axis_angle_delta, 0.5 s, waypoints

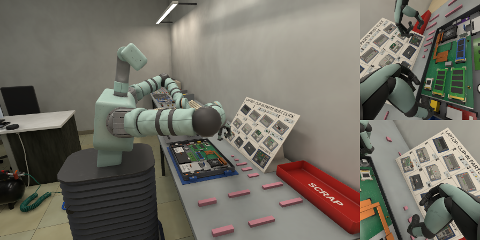R 553 -118 117, 2 0 -100, 91 42 2, 14, tips 14 21 90, 14 58 92, 5 37 63. L 483 65 79, 5 -3 -100, -76 65 -6, 18, tips 14 -18 90, 14 -59 91, 5 -37 62. Base. Camera 127 -943 534, 22 92 -32, 97 -25 -3

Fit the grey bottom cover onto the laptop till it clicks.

right position: 6.3 12.8 -3.1; rotation: 0.01 -0.08 -1.00 19.2; gripper: 1.4; thumb: 0.0 0.0 0.0; index: -0.1 0.0 -0.1; middle: 0.0 0.0 0.0
left position: 0.1 14.4 -0.9; rotation: 0.00 0.00 1.00 30.8; gripper: 1.2; thumb: 0.0 -0.4 -0.1; index: 0.1 0.6 -0.1; middle: 0.0 0.0 -0.2
base: 0.0 0.0 0.0
